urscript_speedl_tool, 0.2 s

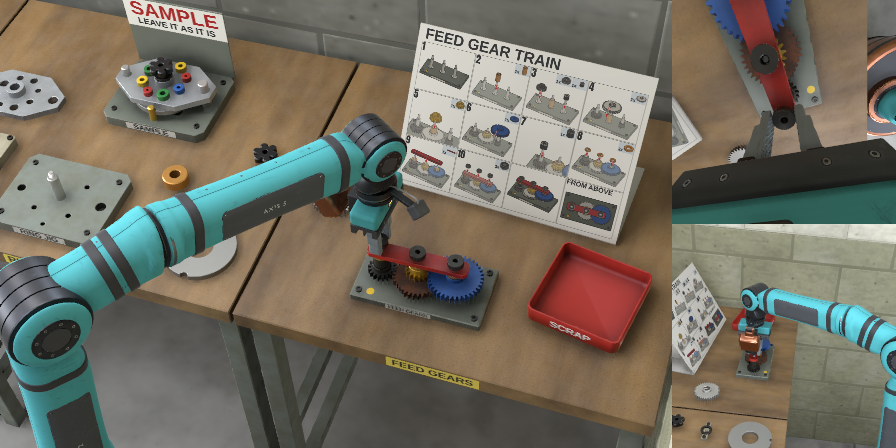R -44 1462 1177, 0 100 0, -42 0 -91, 27. Camera 1565, -6 77 64, 100 8 0

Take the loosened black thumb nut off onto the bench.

speedl(in_tool([0.001, 0.001, -0.002, 0.02, -0.01, -2.09]), a=5)
rq_move(203)
